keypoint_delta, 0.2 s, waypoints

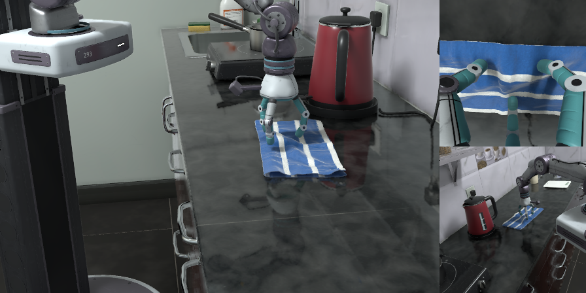R 112 398 1090, 1 100 0, 47 0 88, 68, tips 0 -41 123, 35 20 123, -35 20 123. Camera 429, -1 36 93, 100 2 0

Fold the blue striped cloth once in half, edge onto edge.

R501515499498500497502500505t500500500i500501500m500501500
